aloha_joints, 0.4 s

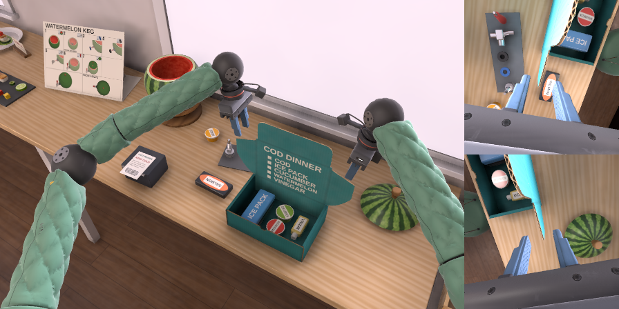R joints 106 36 -88 78 107 -97 -42, 903 -195 276, 1 17 -98, 100 -7 0, 36. L joints 99 31 -76 72 100 -103 -49, 928 158 275, -1 -18 -98, -100 7 0, 36. Torso joints 544. Base. Camera 136 -271 1095, 60 35 -72, 47 -88 -5
[1.733, 0.535, -1.332, 1.258, 1.744, -1.795, -0.858, 0.33, 1.854, 0.636, -1.530, 1.361, 1.867, -1.686, -0.725, 0.32, 0.544, 0.000, 0.000, 0.000]

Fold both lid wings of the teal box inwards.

[1.717, 0.537, -1.332, 1.270, 1.736, -1.784, -0.853, 0.29, 1.838, 0.635, -1.529, 1.371, 1.858, -1.673, -0.718, 0.30, 0.543, 0.000, 0.000, 0.000]
